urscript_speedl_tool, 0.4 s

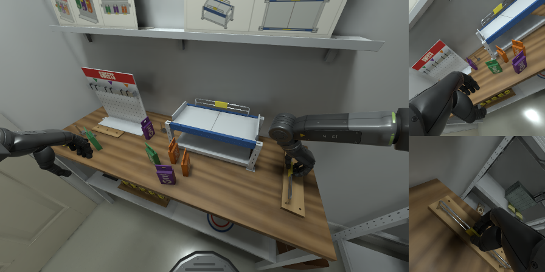R 351 464 314, 1 100 -1, 97 -1 -26, 3, tips 15 36 124, 21 56 126, 4 53 125, -13 51 122, -28 53 110. L -350 310 223, 0 100 0, -26 0 -97, 46, tips 15 -17 124, 21 -77 125, 4 -77 125, -12 -78 122, -27 -80 109. Base. Head 0 37. Camera 521, 0 68 73, 100 0 0

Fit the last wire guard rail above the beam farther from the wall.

speedl(in_tool([0.001, 0.001, -0.024, 0.00, 0.00, 0.00]), a=5) # right
rq_move(254) # right
set_thumb([0.003, 0.021, -0.005]) # right
set_index([-0.001, -0.012, -0.004]) # right
set_middle([0.000, -0.003, 0.000]) # right
set_ring([0.002, -0.004, -0.002]) # right
set_little([0.000, 0.000, 0.000]) # right
speedl(in_tool([0.000, 0.000, 0.000, 0.00, 0.00, 0.00]), a=5) # left
rq_move(134) # left
set_thumb([0.000, 0.000, 0.000]) # left
set_index([0.000, 0.000, 0.000]) # left
set_middle([0.000, 0.000, 0.000]) # left
set_ring([0.000, 0.000, 0.000]) # left
set_little([0.000, 0.000, 0.000]) # left
set_base([0.000, 0.000, 0.000])
set_head([0.00, 0.00])
